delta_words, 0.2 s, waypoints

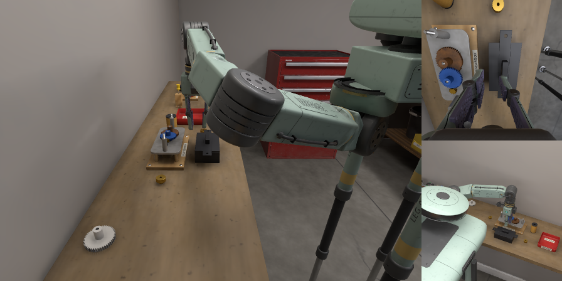R -39 294 697, 0 100 0, 100 0 0, 28. Base. Camera 406, 0 46 89, 100 -1 0

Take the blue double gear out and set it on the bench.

R left 45 up 11 near 4 tipaway 0 B500500500
